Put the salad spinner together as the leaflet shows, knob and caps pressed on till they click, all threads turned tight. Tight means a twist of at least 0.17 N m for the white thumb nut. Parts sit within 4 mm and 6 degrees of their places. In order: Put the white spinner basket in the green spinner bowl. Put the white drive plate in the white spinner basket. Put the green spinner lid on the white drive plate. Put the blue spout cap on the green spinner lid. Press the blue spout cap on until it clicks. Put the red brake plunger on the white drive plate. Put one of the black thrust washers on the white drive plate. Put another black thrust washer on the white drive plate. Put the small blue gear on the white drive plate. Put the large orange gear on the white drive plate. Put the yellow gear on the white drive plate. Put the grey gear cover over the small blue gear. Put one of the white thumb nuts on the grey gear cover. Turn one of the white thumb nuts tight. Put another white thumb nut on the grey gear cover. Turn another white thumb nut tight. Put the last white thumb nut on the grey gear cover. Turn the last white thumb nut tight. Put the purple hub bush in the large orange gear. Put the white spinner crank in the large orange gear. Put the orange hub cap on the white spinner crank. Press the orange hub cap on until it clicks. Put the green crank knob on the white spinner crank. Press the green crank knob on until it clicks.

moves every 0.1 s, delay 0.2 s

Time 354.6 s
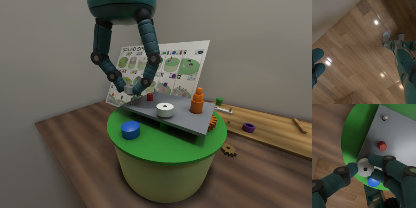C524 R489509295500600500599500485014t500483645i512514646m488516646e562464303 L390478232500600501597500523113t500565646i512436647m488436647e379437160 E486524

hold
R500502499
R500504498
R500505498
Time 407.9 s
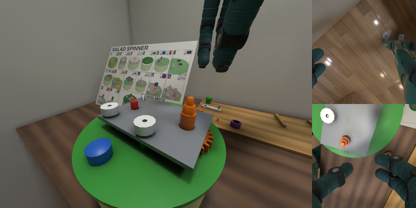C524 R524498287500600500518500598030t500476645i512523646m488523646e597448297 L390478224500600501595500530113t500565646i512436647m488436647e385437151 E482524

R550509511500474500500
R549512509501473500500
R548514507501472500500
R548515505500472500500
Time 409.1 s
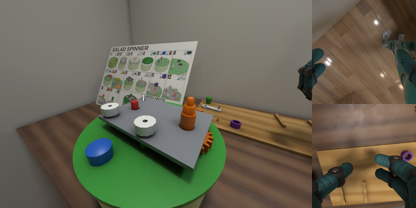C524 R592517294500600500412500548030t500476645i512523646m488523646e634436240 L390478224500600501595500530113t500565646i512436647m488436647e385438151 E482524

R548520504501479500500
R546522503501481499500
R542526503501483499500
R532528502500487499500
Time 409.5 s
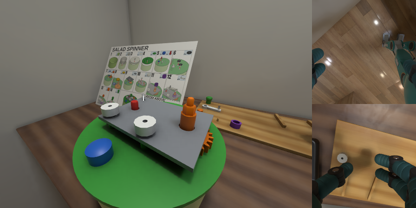C524 R613527296500600500402500519030t500476645i512523646m488523646e634433234 L390478224500600501595500530113t500565646i512436647m488436647e385438151 E482524

R518525501500492499500
R507518501500496500500
hold
hold
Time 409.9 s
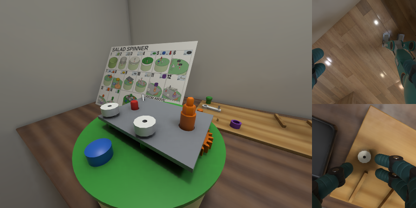C524 R620536296500600500400500508030t500476645i512523646m488523646e635435237 L390478224500600500595500530113t500565646i512436647m488436647e385437151 E482524

hold
hold
R500505500501497499500
R499509499501494499500
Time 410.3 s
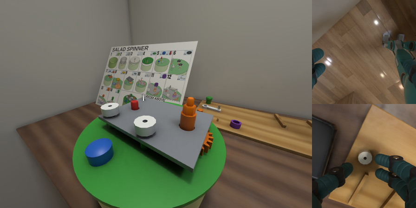C524 R620536296500600500400500508030t500476645i512523646m488523646e635435237 L390478224500600501595500530113t500565646i512436647m488436647e385438151 E482524

R499512499500495500500
R500514500
R500515501500499500500
R500513500
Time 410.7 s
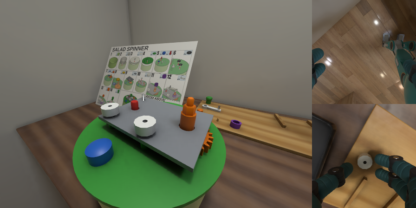C524 R620542296501600500400501502030t500476645i512523646m488523646e635437240 L390478224500600500595500530113t500565646i512436647m488436647e385438151 E482524

R500507500
hold
R500500500
Rt500504500i500496500m500496500
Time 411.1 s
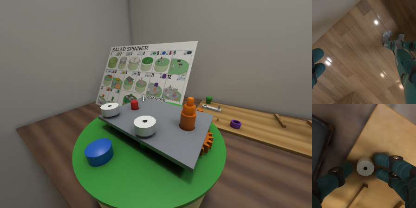C524 R620545296501600500400501501030t500476645i512523646m488523646e635438242 L390478224500600500595500530113t500565646i512436647m488436647e385438151 E482524

Rt500505500i500495500m500490500
Rm500495500
Rt500505500i500495500m500495500
Rt500505500i500495500m500496500
Rt500501500i500499500m500499500
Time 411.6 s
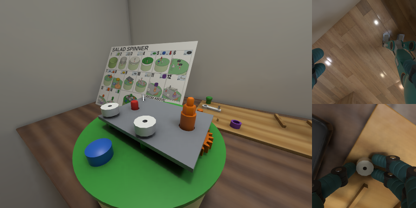C524 R620545296501600500400501501019t500481646i512517647m488517647e635438242 L390478224500600500595500530113t500565646i512436647m488436647e385438151 E482524

Rt500504498i500497498m500496498
Rt500509496i500494497m500493497
Rt500513495i500491497m500491497
Rm500491497
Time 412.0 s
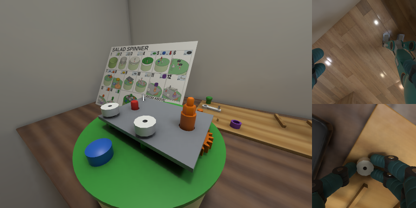C524 R620545296501600500400501501016t500483645i512516646m488515646e635438242 L390478224500600500595500530113t500565646i512436647m488436647e385438151 E482524

hold
Ri500491497m500490497
hold
R499498500
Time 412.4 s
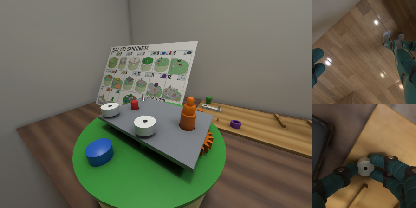C524 R620545296501600500400501501015t500484645i512516646m488515646e635438242 L390478224500600500595500530113t500565646i512436647m488436647e385438151 E482524

R498487500500498500500
R494476500500495500500
R480471500500488500500e500497488
R464472501500480500500
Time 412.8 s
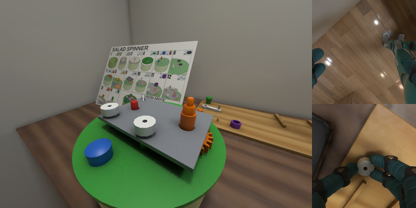C524 R618538296501600500400501495015t500484645i512516646m488515646e635436239 L390478224500600500595500530113t500565646i512436647m488436647e385437151 E482524

R455477501500475500500
R452481501500472500500
R451484501500469500500
R451486501500467500500
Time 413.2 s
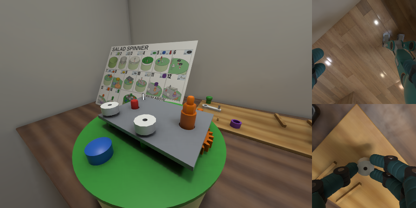C524 R601528296501600501407501463015t500484645i512516646m488515646e635437240 L390477224500600500595500530113t500565646i512436647m488436647e385437151 E482524

R452488500499466501500
R453488501499466501500
R455488501500466500500
R456488501500466500500
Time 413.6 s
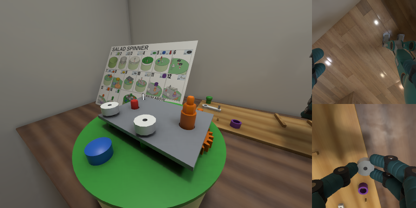C524 R577522297501600500443500418015t500484645i512516646m488515646e634442252 L390477224500600500595500530113t500565646i512436647m488436647e385437151 E482524

R457489501500466500500
R458489500500466501500
R458489500500466501500e477510538
R458489501500466500500e473508539
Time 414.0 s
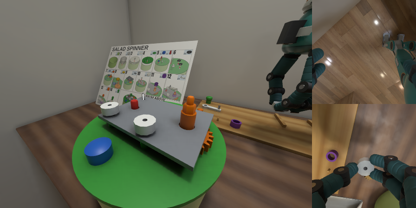C524 R560517298500600500486500401015t500484645i512516646m488515646e628449269 L390477224500600500595500530113t500565646i512436647m488436647e385437151 E482524

R458489501500466500500
R457490501500466500500
R456487502500466500500
R455487501500466500500
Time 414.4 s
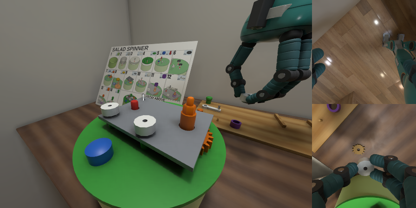C524 R541513299500600500538500407015t500484645i512516646m488515646e614453287 L390478224500600500595500530113t500565646i512436647m488436647e385437151 E482524

R453488500500466501500
R451488500500467501500e451500525
R450488501500468500500
R450489501500470500500
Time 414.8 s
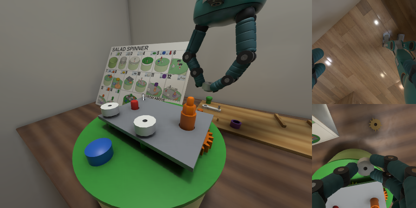C524 R520507299500600500579500438015t500484645i512516646m488515646e594455300 L390478224500600500595500530113t500565646i512436647m488436647e385437151 E482524

R450494501500474501500
R453500501501478501500
R468510501501485501500
R484516500500492501500
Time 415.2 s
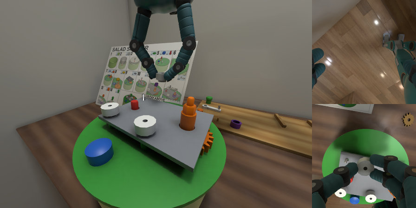C524 R496505300501600500598499478015t500484645i512516646m488515646e571456306 L390478224500600500595500530113t500565646i512436647m488436647e385437151 E482524

R495512500500497501500
hold
R500501500
R500501500500500500500
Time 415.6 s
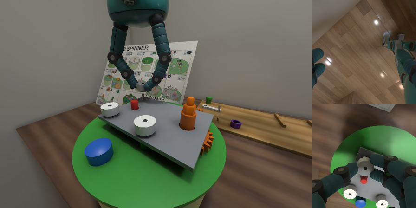C524 R494509300500600500598500483015t500484645i512516646m488515646e567459307 L390478224500600500595500530113t500565646i512436647m488436647e385437151 E482524

hold
R500501501
R500502501
R500503501
R500503500
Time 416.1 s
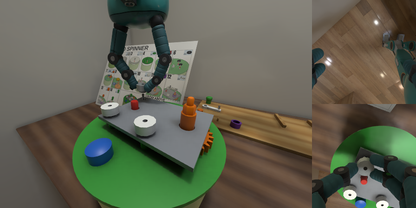C524 R494510300500600500598500483015t500484645i512516646m488515646e567459307 L390478224500600500595500530113t500565646i512436647m488436647e385437151 E482524

R500504500
R500505500
R500506500
R500506500
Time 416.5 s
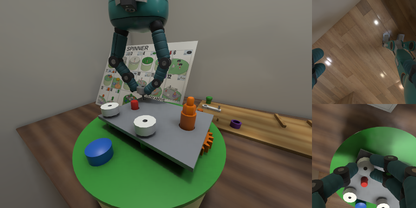C524 R494511300500600500598500483015t500484645i512516646m488515646e567461307 L390478224500600500595500530113t500565646i512436647m488436647e385437151 E482524

R500504500
hold
hold
R500501500500524500500e500495500
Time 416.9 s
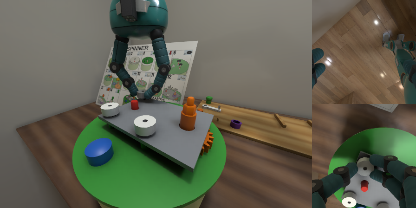C524 R494513300500600500598500483015t500483645i512516646m488515646e567461307 L390478224500600500595500530113t500565646i512436647m488436647e385437151 E482524

R501501500500549499500
R501501500500558499500
R501501500500560500500
R501501500500560500500e502495499
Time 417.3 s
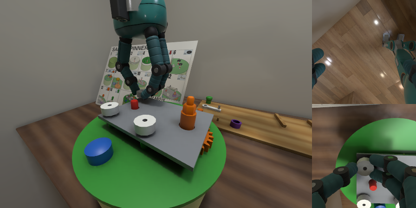C524 R494513301501600500573500432015t500483645i512515646m488514646e567459307 L390478224500600500595500530113t500565646i512436647m488436647e385437151 E482524

R501501500500559500500
R501501500500559500500
R501501499499559500500
R501501499499559499500e501494499
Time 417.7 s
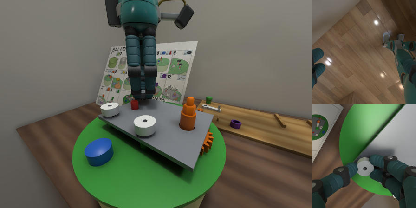C524 R494513301500600501492501400015t500483645i512515646m488515646e568458307 L390478224500600500595500530113t500565646i512436647m488436647e385437151 E482524

R501501499500559499500
R501501499500559499500
R501501499500559500500
R501501499500559500500e501493499
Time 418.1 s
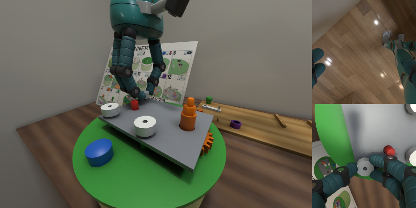C524 R494513301501600500417501444015t500483645i512515646m488515646e568456307 L390478224500600500595500530113t500565646i512436647m488436647e385438151 E482524

R501501499500559500500
R500501499499559500500
R500501499499559500500i500493498m500490496
R500501499500559499500e499492499
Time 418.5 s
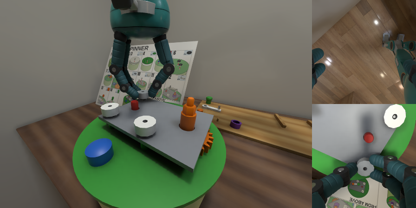C524 R494513300500600500409500540015t500483645i512515646m488515646e568453306 L390478224500600500595500530113t500565646i512436647m488436647e385438151 E482524

R500501499500558499500
R500501499500558500500
R500501499500559500500
R500501500499559500500e499492499
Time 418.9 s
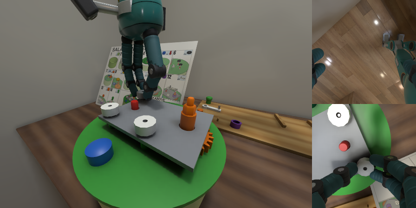C524 R494513300500600501463499593015t500483645i512516646m488515646e568451306 L390478224500600500595500530113t500565646i512436647m488436647e385437151 E482524

R499502500499559500500
R499501500500559500500
R500501500500555499500
R499501501500534500500
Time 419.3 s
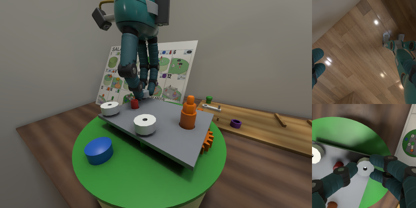C524 R494513300500600501550499587015t500483645i512516646m488515646e567447305 L390477224500600500595500530113t500565646i512436647m488436647e385437151 E482524

R498501502500512500500
R496501504
R494501507
R492501509
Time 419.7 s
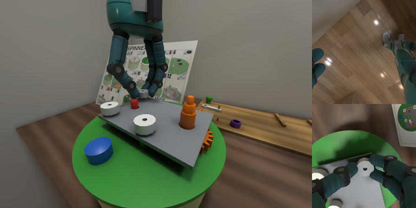C524 R493513301501600500573499568015t500483645i512515646m488515646e566447305 L390477224500600501595500530113t500565646i512436647m488436647e384437151 E482524

R491502510
R490502509
R491501508
R492501507
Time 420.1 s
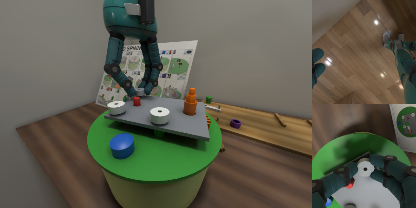C524 R490513304501600500574499568015t500484645i512515646m488515646e563447306 L390477224500600500595500530113t500565646i512436647m488436647e385437151 E482524

R493501506
hold
hold
hold
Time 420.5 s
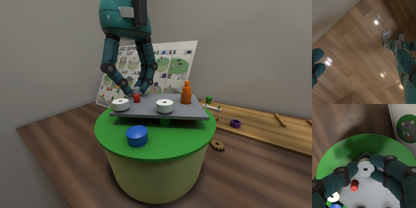C524 R488513306501600500574499568014t500484645i512515646m488515646e561448306 L390477224500600501595500530113t500565646i512436647m488436647e385437151 E482524

R499502501
R501502500
R502502500
R502501500e503497499
R501501501
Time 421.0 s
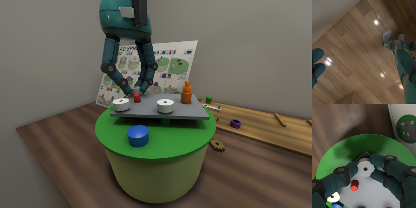C524 R489513306501600500573499568014t500484645i512515646m488515646e562448306 L390477224500600501595500530113t500565646i512436647m488436647e385437151 E482524

R501501501
hold
hold
hold
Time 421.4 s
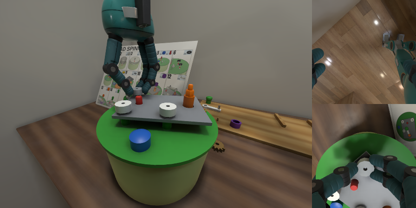C524 R490513305501600500573499568014t500483645i512515646m488515646e563447305 L390478224500600501595500530113t500565646i512436647m488436647e385437151 E482524

R500501502500517500500
R500501502500532500500t500508497i500494498m500492497
R501501502500523500500t500503499i500498499m500497499
R501501502500508500500t500499500i500501500m500501500
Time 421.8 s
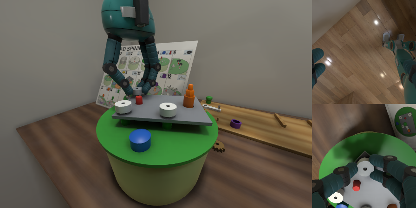C524 R490513305501600500587499548015t500483645i512515646m488515646e563446305 L390477224500600501595500530113t500565646i512436647m488436647e385437151 E482524

Rt500498500i500503500m500502500
Rt500497500i500504500m500504500
R500501501
hold
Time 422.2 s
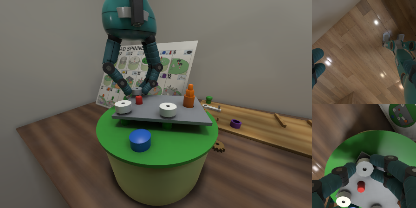C524 R490513305501600500591499542020t500480645i512517646m488517646e563446305 L390477224500600500595500530113t500565646i512436647m488436647e385437151 E482524

hold
R500499500i500501500m500501500
R500493500m500502500
R500488500500496500500t500499500i500501500
R500491501500475500500
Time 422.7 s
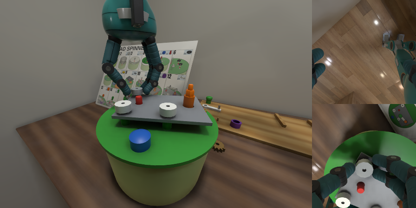C524 R490513305501600500591499542023t500479645i512520646m488519646e563446305 L390477224500600501595500530113t500565646i512436647m488436647e385437151 E482524

R499497502500453500500e500503501
R500500502500444500500
R500500501500442501500
R500500500500441501500e501507501
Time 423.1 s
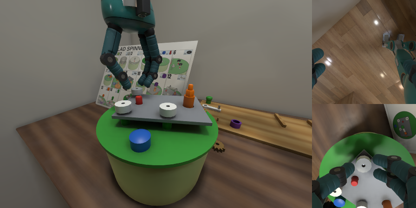C524 R490510306501600500561499579025t500478645i512520646m488521646e563446305 L390477224500600500595500530113t500565646i512436647m488436647e385437151 E482524

R501501500500441500500
R501500500500441500500
R501501500500442500500e500506501
R500500501500442500500
